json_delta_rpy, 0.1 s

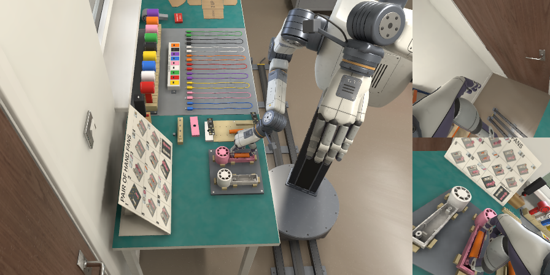R 231 -301 52, 0 0 -100, 46 -89 0, 40, tips 15 10 124, 15 85 126, 6 45 63, -10 43 56, -22 41 51. L 597 -68 758, 0 0 -100, -100 0 0, 96, tips 15 12 123, 21 -106 124, 4 -106 125, -13 -107 122, -28 -104 102. Base. Camera 1110 -102 1342, -55 -23 -80, -41 91 2

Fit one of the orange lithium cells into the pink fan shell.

{"right": {"grip": 0.44, "thumb": {"thumb_x": -0.1, "thumb_y": -1.4, "thumb_z": 0.0}, "index": {"index_x": -0.1, "index_y": 2.2, "index_z": 0.0}}}
